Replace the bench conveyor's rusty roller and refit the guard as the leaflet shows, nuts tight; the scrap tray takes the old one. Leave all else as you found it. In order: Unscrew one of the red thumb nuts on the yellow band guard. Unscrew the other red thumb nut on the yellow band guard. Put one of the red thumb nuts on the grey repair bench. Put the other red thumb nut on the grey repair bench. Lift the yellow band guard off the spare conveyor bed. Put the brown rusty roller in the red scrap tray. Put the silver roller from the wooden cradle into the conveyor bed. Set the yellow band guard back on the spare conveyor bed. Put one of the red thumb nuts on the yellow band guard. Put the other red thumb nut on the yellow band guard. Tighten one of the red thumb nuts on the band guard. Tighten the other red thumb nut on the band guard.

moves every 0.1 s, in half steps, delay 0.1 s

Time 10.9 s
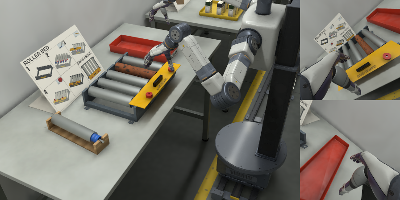C537 R503711722500600500412500547096t515488623i521606624m504606625r487607622l472604602e588683761 L501705587500600500588500453096t515512623i521394624m504394625r487393622l472396602e566712534

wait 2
Li501500500r500511501l500502501
Li502500500m501500500r500542494l502524507
Li502500500m502500500r502563467l506554496
Lr503551448l507561468
Ll505539455
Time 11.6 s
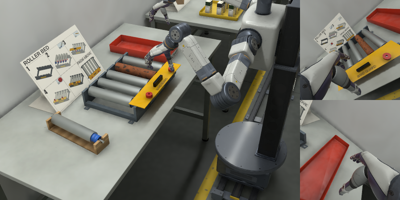C537 R503711722500600500412500547096t515488623i521606624m504606625r487607622l472604602e588683761 L501705587500600500588500453096t515512623i523395624m505394625r488437614l474423609e566712534

Ll501511465
Ll500499484
Lr500499495l500499494
Ll501500497
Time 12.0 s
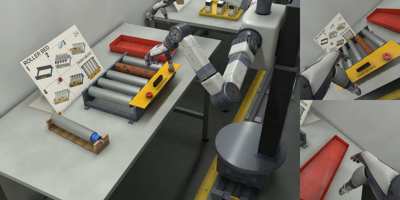C537 R503711722500600500412500547096t515488623i521606624m504606625r487607622l472604602e588683761 L501705587500600500588500453096t515512623i523394624m506394625r490461571l478461563e566712534

Ri501500500r500489501l500498501
Ri502500500m501500500r500458494l502476507
Ri502500500m502500500r502437467l506446496
Rm502500500r503449447l507439468
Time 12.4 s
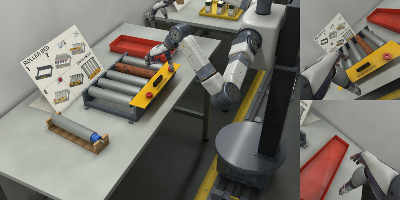C537 R503711722500600500412500547096t515488623i522605624m504606625r487590622l472598605e588683761 L501705587500600500588500453096t515512623i523394624m506394625r490460566l479461560e566712534

Rr502477457l505461455
Rl501489465
Rr500500496l500501484
Rr500500498l500501494
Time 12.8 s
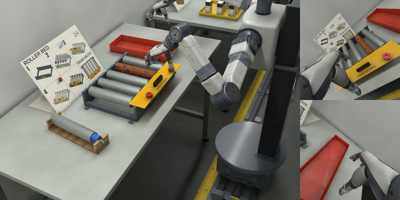C537 R503711722500600500412500547096t515488623i523606624m506606625r490540571l479538566e588683761 L501705587500600500588500453096t515512623i523394624m506394625r490460566l479461560e566712534

Rr500501495l501500497
Rr500501496 L500502500
Rr500500498 L499504503502502499500
Rr500500499 L499508505502504499500e494506506
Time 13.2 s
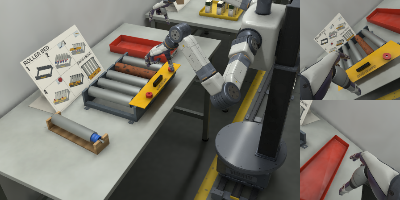C537 R503711722500600500412500547096t515488623i523606624m506606625r490540567l479539560e588683761 L501705587500600500588500453096t515512623i523394624m506394625r490460566l479461560e566712534

L495510507502506499500e495508503
L494510510503508498500e493510504
L495514512502508496500e489514509
L494514517503510498500e489516509
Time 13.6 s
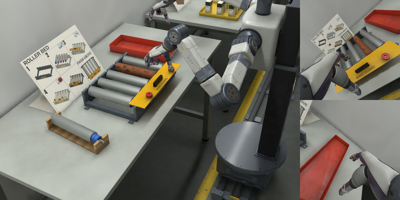C537 R503711722500600500412500547096t515488623i523606624m506606625r490540566l479539560e588683761 L500707589502600502586500448096t515512623i523394624m506394625r490460566l479461560e564714535

L493518520503512498500e489516509
L492518523505514497500e485516511
L491516528505516497500e479520516
L492518535505518497500e478520517
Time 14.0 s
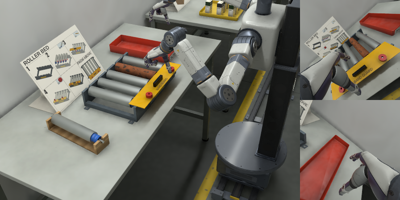C537 R503711722500600500412500547096t515488623i523606624m506606625r490540566l479539560e588683761 L499710593504600504581500442096t515512623i523394624m506394625r490460566l479461560e562717537

L493516539504518500500e476516518
L492516542504520500500e476514518
L491514544504522500500e470514524
L491510549503522501500e468510525
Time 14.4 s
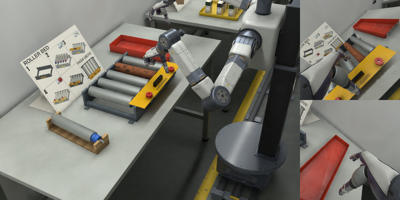C537 R503711722500600500412500547096t515488623i523606624m506606625r490540566l479539560e588683761 L497714601506600507572501431096t515512623i523394624m506394625r490460566l479461560e557720541

L493508552503522501500e467506526
L495506551501522502500e467504526
L495502551501524502500e467500526
L495498551499522503500e467496526
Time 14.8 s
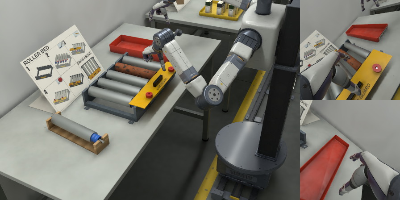C537 R503711722500600500412500547096t515488623i523606624m506606625r490540566l479539560e588683761 L496716612507600507560502420096t515512623i523394624m506394625r490460566l479461560e550722546

L497498550500522504500e468494528
L500498548499522505500e474492522
L500496544498518504500e474488522
L500494539498516504500e475486521
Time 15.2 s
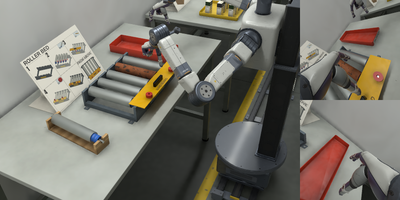C537 R503711722500600500412500547096t515488623i523606624m506606625r490540566l479539560e588683761 L495715624504600504544502410096t515512623i523394624m506394625r490460566l479461560e542719553

L499494535498516504500e479486516
L502494531498514504500e483486514
L502494527498512504500e485488513
L501494522498510504500e489488509
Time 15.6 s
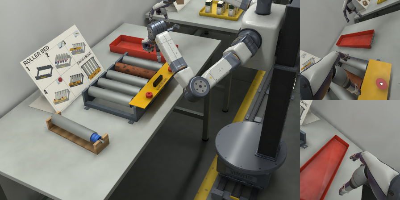C537 R503711722500600500412500547096t515488623i523606624m506606625r490540566l479539560e588683761 L495714631502600502533501406096t515512623i523394624m506394625r490460566l479461560e537716557

L500496516499508503500e491488508
L500496512499506503500e495490503
Le498498501
L501500502
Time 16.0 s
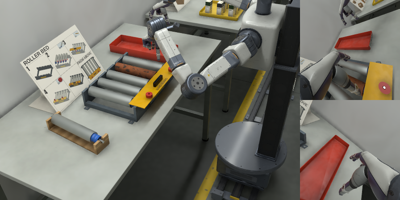C537 R503711722500600500412500547096t515488623i523606624m506606625r490540566l479539560e588683761 L495713634500600500528500404096t515512623i523394624m506394625r490460566l479461560e536714558

hold
hold
hold
B500502505
B500505517
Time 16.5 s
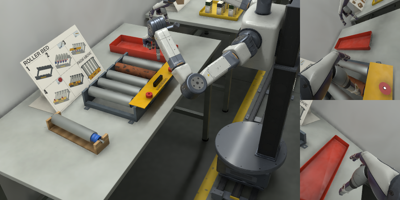C537 R503711722500600500412500547096t515488623i523606624m506606625r490540566l479539560e588683761 L495713634500600500528500404096t515512623i523394624m506394625r490460566l479461560e536715558

B500509531
B500513544
B501517555
B502519563
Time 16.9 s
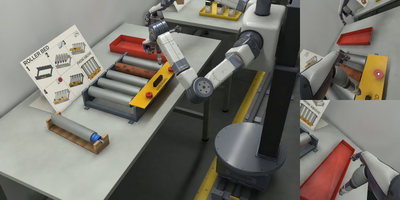C537 R496711707500600500408500539096t515488623i523606624m506606625r490540566l479539560e577683753 L495713619500600500536500407096t515512623i523394624m506394625r490460566l479461560e543715546

B502521568
B504522572
B506522573
B506520568
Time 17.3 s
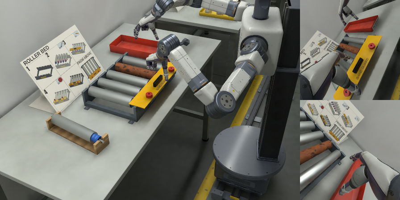C537 R481711661500600500401500517096t515488623i523606624m506606625r490540566l479539560e546683722 L502713576500600500557500418096t515512623i523394624m506394625r490460566l479461560e568715513

B506518564
B506515556
B506512545
B505509533
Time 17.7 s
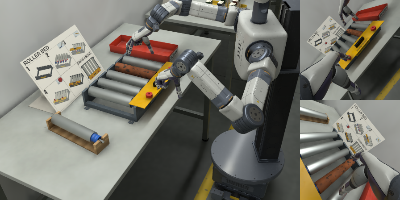C537 R476711628500600500400500500096t515488623i523606624m506606625r490540566l479539560e533683703 L511713547500600501570501429096t515512623i523394624m506394625r490460566l479461560e583715500

B503505519
hold
hold
hold
